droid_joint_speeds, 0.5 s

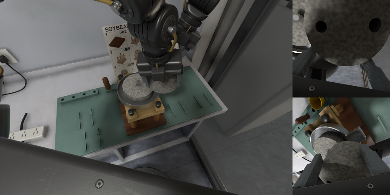R joints 109 7 -97 75 -69 38 162, 540 27 1056, -19 39 -90, 6 -91 -40, 73. L joints 124 10 -99 125 -64 12 33, 416 23 1052, 18 -16 -97, 8 -98 18, 89. Torso joints 697. Base. Head 12 55. Camera 123 15 1382, 56 12 -82, 21 -98 0

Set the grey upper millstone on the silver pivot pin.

[0.00, 0.00, 0.00, 0.00, 0.00, 0.00, 0.00, 0.36, 0.00, 0.00, 0.00, 0.00, 0.00, 0.00, 0.00, 0.22, 0.000, 0.000, 0.000, 0.099, 0.00, 0.00]
